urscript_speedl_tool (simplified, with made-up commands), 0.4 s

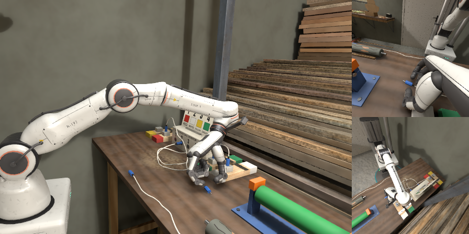R 137 425 768, 17 90 -40, -92 0 -39, 20, tips 24 38 154, 24 96 157, 9 62 105, -14 57 94, -30 56 84. Base. Camera 443, 1 24 97, 100 -5 0

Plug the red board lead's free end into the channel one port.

speedl(in_tool([-0.003, 0.007, 0.011, 0.00, 0.00, 0.00]), a=5)
rq_move(230)
set_thumb([0.000, 0.009, 0.000])
set_index([0.000, -0.013, 0.000])
set_middle([0.000, 0.000, 0.002])
set_ring([0.000, -0.003, 0.000])
set_little([0.003, 0.000, -0.001])
set_base([0.000, 0.000, 0.000])
